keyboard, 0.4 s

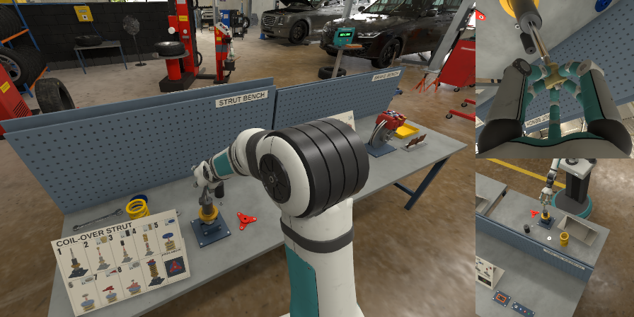R -134 592 643, -30 73 62, -35 -69 64, 31, tips 0 -23 145, 22 -8 145, 14 19 145, -14 19 145, -22 -8 145. Base. Head -17 37. Camera 943, 0 61 79, 100 0 0

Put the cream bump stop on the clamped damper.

> d1 f35 x15
